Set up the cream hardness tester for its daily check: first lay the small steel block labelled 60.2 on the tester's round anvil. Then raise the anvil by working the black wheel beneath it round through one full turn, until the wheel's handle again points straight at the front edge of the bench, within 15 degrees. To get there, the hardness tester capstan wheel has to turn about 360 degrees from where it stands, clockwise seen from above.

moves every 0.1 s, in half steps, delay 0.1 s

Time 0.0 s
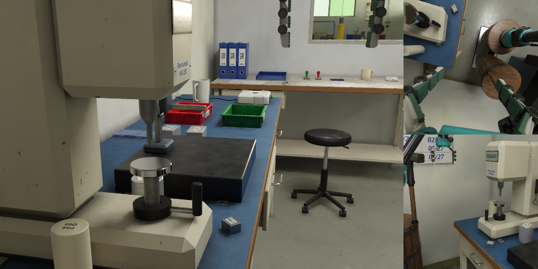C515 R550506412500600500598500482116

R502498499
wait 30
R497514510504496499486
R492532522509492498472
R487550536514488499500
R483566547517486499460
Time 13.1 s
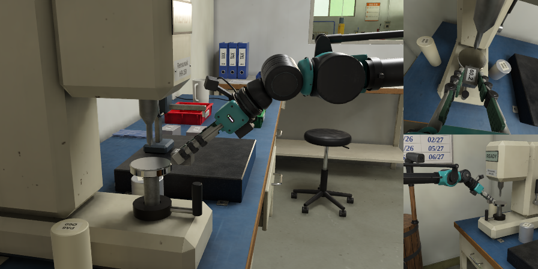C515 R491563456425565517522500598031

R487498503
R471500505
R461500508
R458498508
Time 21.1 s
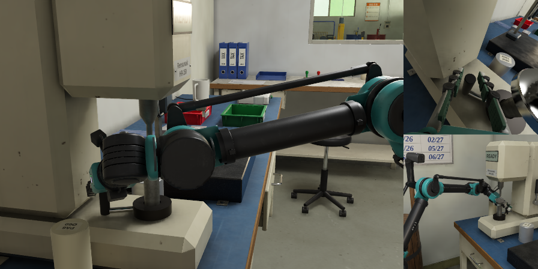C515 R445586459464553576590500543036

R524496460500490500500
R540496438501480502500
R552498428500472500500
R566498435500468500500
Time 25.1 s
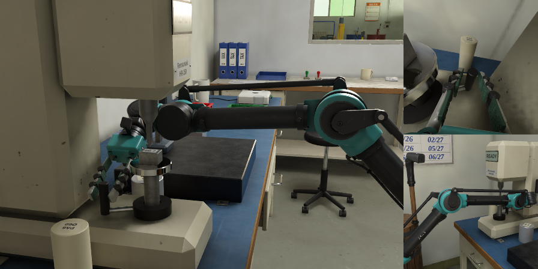C515 R446586456478547415403500526036

hold
hold
hold
hold
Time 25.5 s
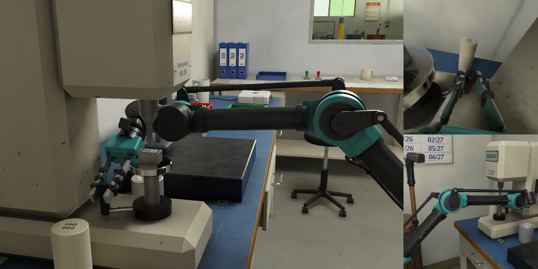C515 R446586454478546414403500526020

hold
hold
hold
R501498517502506499500
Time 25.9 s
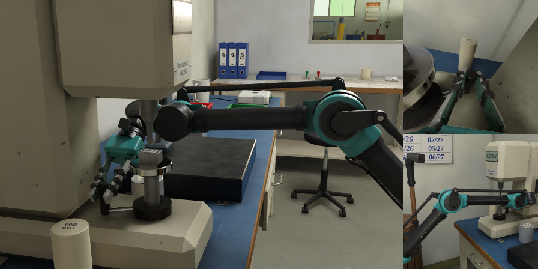C515 R446586454477546414403500526020

R502498537502512499500
R506498559500518500500
R513498571501522502500
R524498575502522499500
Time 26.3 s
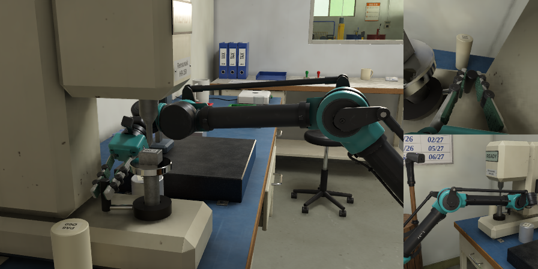C515 R445586461470546417406500534020

R535498572502522499500
R545498566502524499500
R553498560502524499500
R561498551502522499500
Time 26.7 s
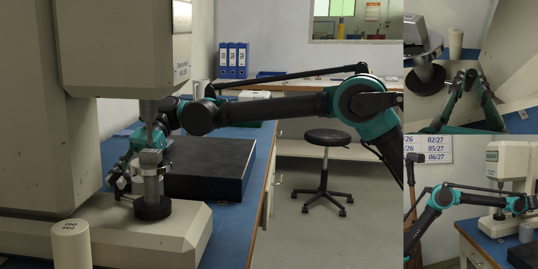C515 R451586476454546424415500552020

R566498542502522499500
R572498529502522499500
R576498521502522499500
R579498509502522499500
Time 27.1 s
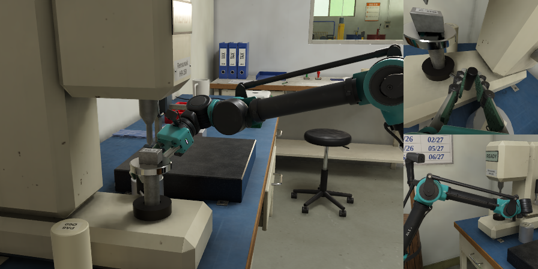C515 R464586486440546435426500568021

R579496496500522500500
R577496484500522500500
R574496474499522498500
R570496462500522497500
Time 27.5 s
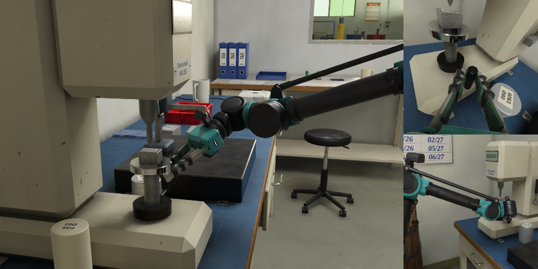C515 R480586487428546448441500581021

R564496452500522500500
R556496442500524500500
R547498434498524501500
R538496429498522501500
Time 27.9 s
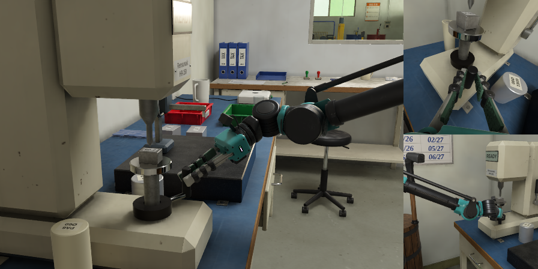C515 R493586478420547463458499591021

R528498426499522498500
R517498425499522498500
R508498427498520501500
R501498443498514501500
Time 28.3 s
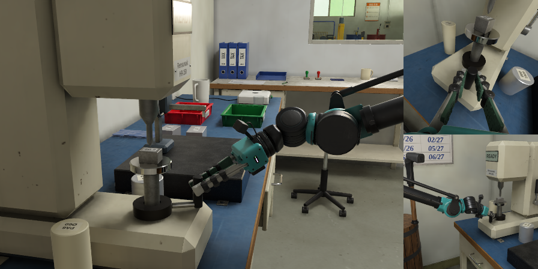C515 R499586464414547479476499597021

R500498462499508498522
R500498477499504498500
R502498486
hold
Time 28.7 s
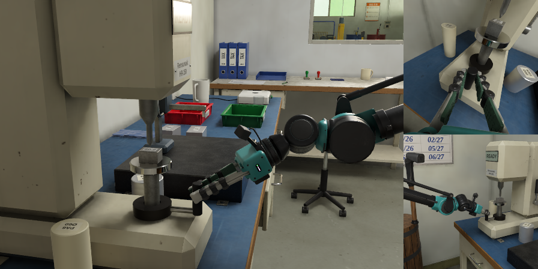C515 R499586455413547487486500599023

hold
hold
hold
hold
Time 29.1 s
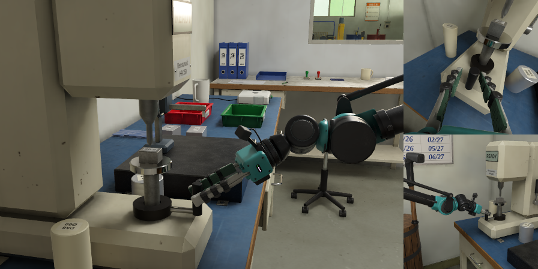C515 R499586454413547487485500599043

hold
hold
hold
hold
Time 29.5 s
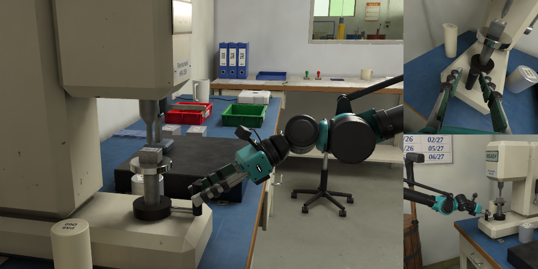C515 R499586454413547487485500599043

hold
R503496500500500500526
R516488500
R531478503
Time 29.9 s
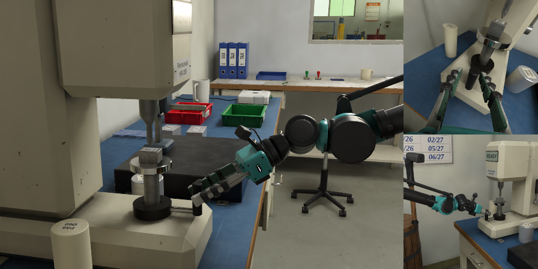C515 R499586455413547486485500599043

R552466507
R566458509
R572456509
R566458509
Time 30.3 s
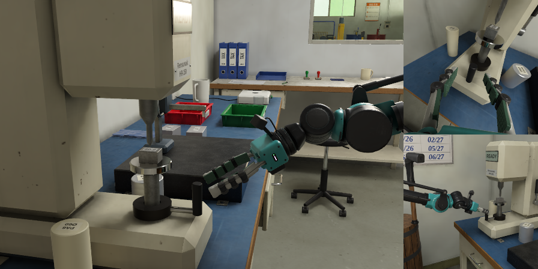C515 R509579456413548486485500599069

R549468507
R532478502
R514488502
hold
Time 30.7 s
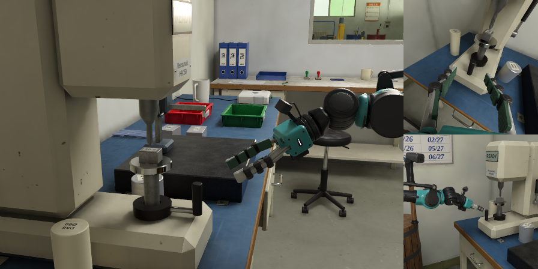C515 R520572457413547486485500599069

R500498500
hold
hold
hold
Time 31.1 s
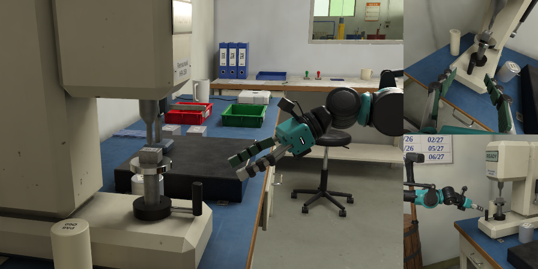C515 R521572458413547486485500599069

hold
hold
hold
hold
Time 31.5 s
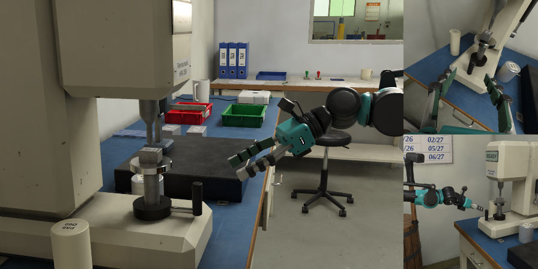C515 R521572458413547487485500599069

hold
hold
hold
hold
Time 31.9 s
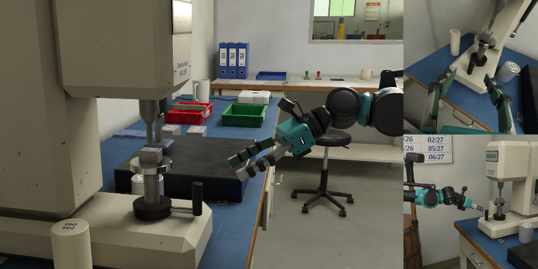C515 R521572458413547486485500599069

hold
hold
hold
hold
